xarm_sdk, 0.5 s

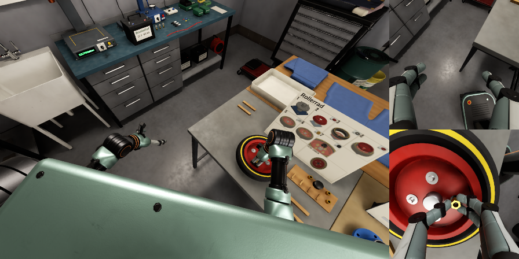R 426 -238 88, -1 0 -100, -85 53 0, 8, tips 0 -13 145, 12 13 147, -12 12 146. L 403 300 151, 60 -11 -79, -18 -98 0, 107, tips 0 63 145, 12 -61 147, -12 -62 147. Base. Camera 118 16 797, 50 12 -86, 23 -97 0
right.set_servo_cartesian([426.2, -238.2, 88.0, 179.8, -0.3, -122.2])
right.set_gripper_position(53)
right.move_thumb(0.0, -12.6, 145.0)
right.move_index(11.5, 12.7, 146.7)
right.move_middle(-11.5, 12.2, 146.2)
left.set_servo_cartesian([402.7, 300.2, 150.5, 179.8, -37.9, -10.0])
left.set_gripper_position(722)
left.move_thumb(0.0, 62.8, 145.5)
left.move_index(11.5, -61.3, 146.9)
left.move_middle(-11.5, -61.6, 146.7)
base.move(0.0, 0.0, 0.0)

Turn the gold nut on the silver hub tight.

right.set_servo_cartesian([423.6, -239.4, 88.2, 179.9, 0.0, -185.5])
right.set_gripper_position(0)
right.move_thumb(0.0, -5.4, 141.9)
right.move_index(11.5, 6.7, 144.6)
right.move_middle(-11.5, 7.0, 144.1)
left.set_servo_cartesian([402.6, 300.5, 150.6, 179.8, -37.9, -10.0])
left.set_gripper_position(721)
left.move_thumb(0.0, 62.9, 145.4)
left.move_index(11.5, -61.3, 146.7)
left.move_middle(-11.5, -61.5, 146.2)
